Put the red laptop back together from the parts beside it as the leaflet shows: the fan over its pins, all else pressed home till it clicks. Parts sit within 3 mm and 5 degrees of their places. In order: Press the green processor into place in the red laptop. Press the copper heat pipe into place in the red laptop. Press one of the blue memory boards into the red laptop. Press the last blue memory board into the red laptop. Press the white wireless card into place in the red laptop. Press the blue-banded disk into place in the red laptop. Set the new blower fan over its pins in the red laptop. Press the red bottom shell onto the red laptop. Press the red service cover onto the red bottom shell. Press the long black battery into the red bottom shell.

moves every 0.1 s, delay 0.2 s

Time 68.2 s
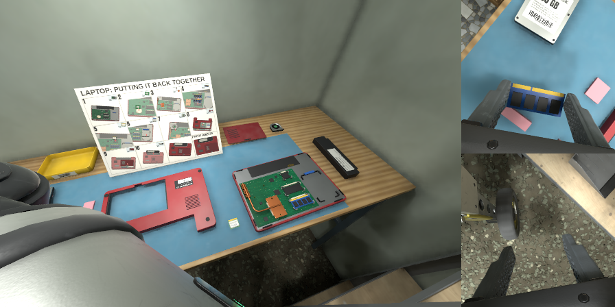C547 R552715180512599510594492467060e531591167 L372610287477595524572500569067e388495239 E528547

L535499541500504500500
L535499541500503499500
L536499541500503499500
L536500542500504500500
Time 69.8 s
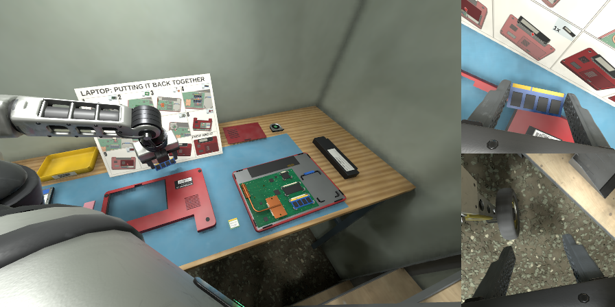C547 R552716180512599510594492467060e531591167 L445609342483595527585501552067e391535302 E528547

L553500507500504500500e543515533
L554500503500504500500
L554500498500503500500
L553500493500503500500
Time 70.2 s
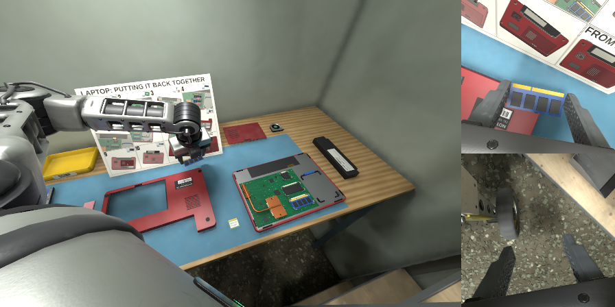C547 R552716180512599510594492467060e531591167 L469609347484595528588500548067e408543317 E528547

L552500489500504499500
L552500485501504499500
L552500483501503500500
L551500482500503500500e551506507
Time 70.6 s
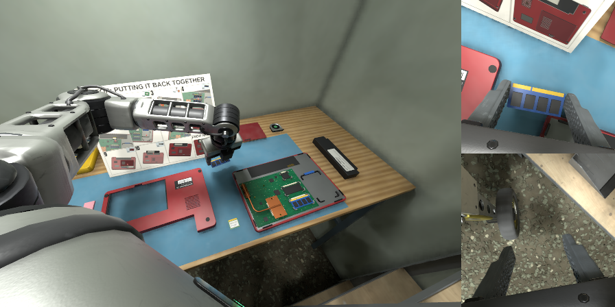C547 R552716180512599510594492467060e531591167 L492609344486595529590500544067e428550326 E528547

L551499482500504500500
L551499482500504499500
L551500482500503499500
L551500483500503500500
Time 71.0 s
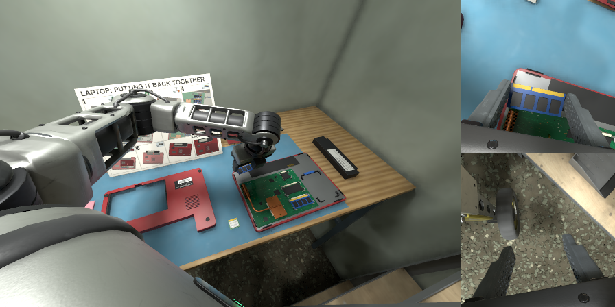C547 R552716180512599510594492467060e531591167 L515609336487595530592500539067e450553329 E528547

L551500483500504500500
L549502483500504499500
L544506484501503499500
L529515490
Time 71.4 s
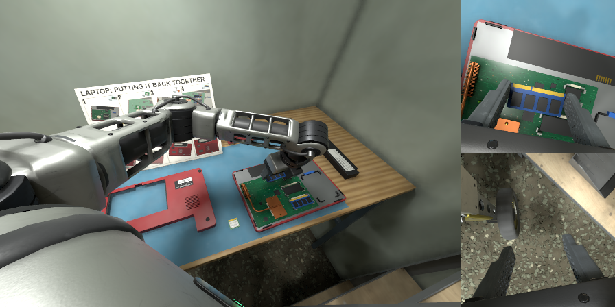C547 R552716180512599510594492467060e531591167 L537609328488595530594501534067e473555325 E528547

L513522495
L503516499
L500506500
hold
